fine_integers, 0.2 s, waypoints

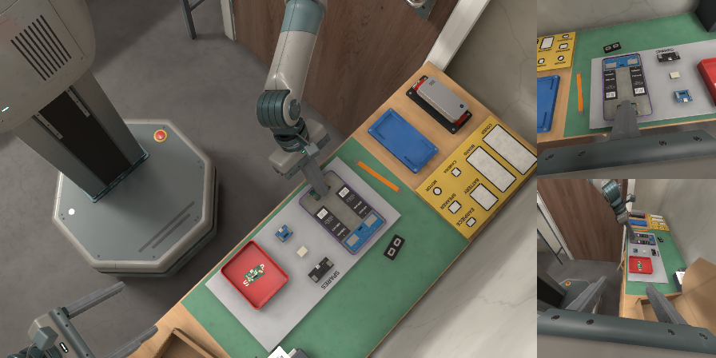R 485 -151 201, 6 74 -67, 100 -8 0, 90. L 540 305 28, 55 1 -83, 1 -100 -1, 0. Base. Camera 693 -11 1179, -21 21 -96, 70 72 0
48468,-15118,20088,-17971,-16672,-8033,9026,54034,30541,2810,-29986,-144,-9023,0,0,0,0

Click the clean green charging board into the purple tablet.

48749,-15038,20054,-17978,-16662,-8011,9026,54069,30520,2408,-30137,-146,-8670,0,9,0,1
